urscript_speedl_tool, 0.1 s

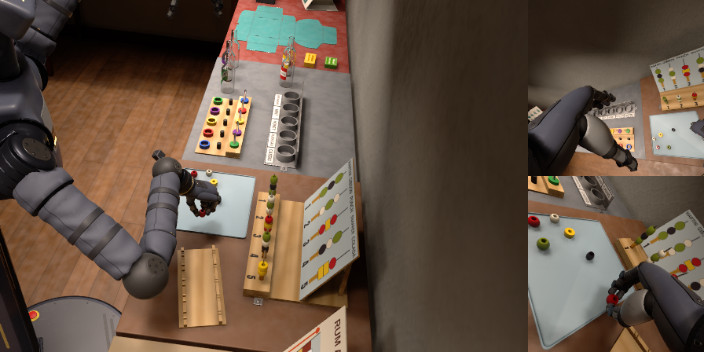R -85 1044 1085, 0 100 0, 85 0 53, 13, tips 15 34 124, 23 62 125, 6 62 125, -10 40 59, -21 40 54. L -121 525 1230, 0 100 0, -94 0 -33, 96, tips 15 12 123, 21 -106 124, 4 -106 125, -13 -107 122, -28 -104 102. Base. Camera 1977, 6 64 77, 100 -9 0

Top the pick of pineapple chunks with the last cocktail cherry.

speedl(in_tool([-0.187, 0.039, -0.112, 0.00, 0.00, 0.00]), a=5) # right
rq_move(255) # right
set_thumb([-0.004, 0.017, -0.013]) # right
set_index([0.000, 0.000, 0.000]) # right
set_middle([0.000, 0.000, 0.000]) # right
set_ring([0.000, 0.000, 0.000]) # right
set_little([0.000, 0.000, 0.000]) # right
speedl(in_tool([0.000, 0.000, 0.000, 0.00, 0.00, 0.00]), a=5) # left
rq_move(0) # left
set_thumb([0.000, 0.000, 0.000]) # left
set_index([0.000, 0.000, 0.000]) # left
set_middle([0.000, 0.000, 0.000]) # left
set_ring([0.000, 0.000, 0.000]) # left
set_little([0.000, 0.000, 0.000]) # left
set_base([0.000, 0.000, 0.00])
